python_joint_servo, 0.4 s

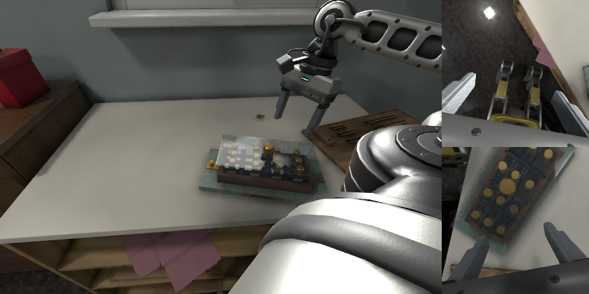R joints 80 114 -71 118 -72 94 -74, 242 -462 158, 4 16 -99, 99 -17 1, 80. L joints 148 26 -111 90 141 -99 59, 360 99 379, 0 0 -100, 0 -100 0, 110. Torso joints 296. Base. Head -46 42. Camera 98 -60 426, 52 -53 -67, -72 -70 0
right.servo_j([1.404, 1.989, -1.236, 2.058, -1.263, 1.647, -1.297])
right.gripper.move(0.080)
left.servo_j([2.577, 0.447, -1.930, 1.577, 2.453, -1.721, 1.029])
left.gripper.move(0.110)
torso.move(0.296)
base.move(0.000, 0.000, 0.000)
head.move(-0.802, 0.732)

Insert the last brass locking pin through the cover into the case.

right.servo_j([1.399, 2.297, -1.255, 2.226, -1.323, 1.610, -0.935])
left.servo_j([2.576, 0.449, -1.931, 1.582, 2.451, -1.717, 1.031])
torso.move(0.297)
head.move(-0.800, 0.732)
